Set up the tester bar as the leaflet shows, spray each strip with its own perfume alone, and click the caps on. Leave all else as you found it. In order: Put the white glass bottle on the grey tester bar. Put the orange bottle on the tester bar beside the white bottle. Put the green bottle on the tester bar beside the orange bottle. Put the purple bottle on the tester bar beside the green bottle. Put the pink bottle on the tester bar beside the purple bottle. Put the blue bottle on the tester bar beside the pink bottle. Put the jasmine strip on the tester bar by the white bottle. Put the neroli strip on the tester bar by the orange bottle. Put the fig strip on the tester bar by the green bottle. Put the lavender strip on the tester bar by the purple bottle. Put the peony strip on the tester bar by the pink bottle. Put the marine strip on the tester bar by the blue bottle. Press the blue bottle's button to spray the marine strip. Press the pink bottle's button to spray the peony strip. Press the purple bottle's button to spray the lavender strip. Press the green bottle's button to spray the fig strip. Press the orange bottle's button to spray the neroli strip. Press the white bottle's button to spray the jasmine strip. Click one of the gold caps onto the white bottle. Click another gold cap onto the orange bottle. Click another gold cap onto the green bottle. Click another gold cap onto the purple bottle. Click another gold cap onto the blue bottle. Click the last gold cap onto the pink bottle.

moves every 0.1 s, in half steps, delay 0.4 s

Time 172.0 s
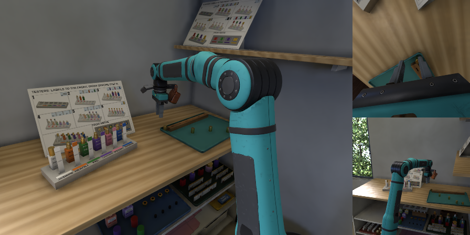C522 R484595485500600500458500591036

hold
R501500498
hold
hold
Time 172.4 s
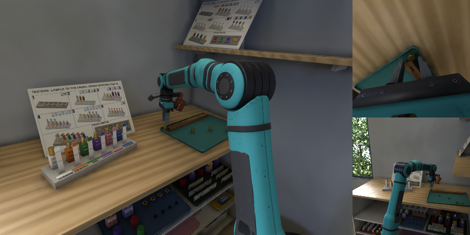C522 R491608492500600500461500592036

hold
hold
hold
R499498497
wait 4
R500512500500502500500
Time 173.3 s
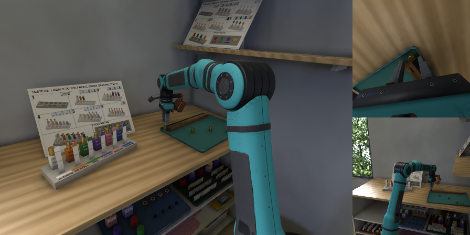C522 R491608492500600500461500592036

R500526500
R500538500
R500540500502502501491
R500526500
R501514498
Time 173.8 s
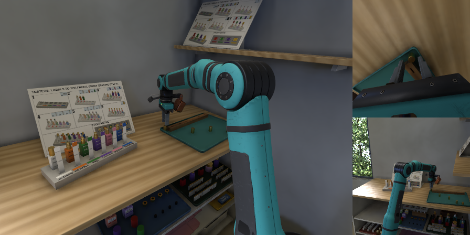C522 R491609492500600500461500592036

hold
R501498498500500500473
hold
hold
